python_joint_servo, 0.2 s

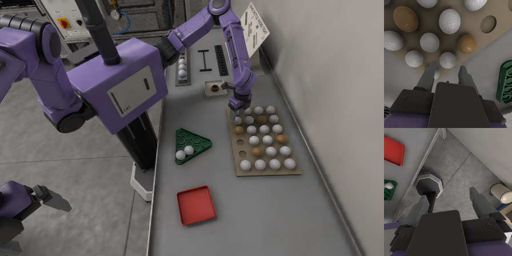R joints 166 -15 -45 96 52 -101 -13, 407 -421 1224, 0 0 -100, 0 -100 0, 94. L joints 144 55 25 116 -49 -76 50, 447 303 949, 0 0 -100, -18 -98 0, 52. Torso joints 753. Base. Camera 704 -244 1623, -44 41 -80, 74 67 -7
right.servo_j([2.890, -0.261, -0.778, 1.678, 0.911, -1.770, -0.235])
right.gripper.move(0.094)
left.servo_j([2.510, 0.966, 0.432, 2.026, -0.856, -1.327, 0.879])
left.gripper.move(0.052)
torso.move(0.753)
base.move(0.000, 0.000, 0.000)

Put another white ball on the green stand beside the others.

right.servo_j([2.889, -0.260, -0.778, 1.677, 0.911, -1.770, -0.234])
left.servo_j([2.461, 0.960, 0.425, 2.027, -0.919, -1.263, 0.878])
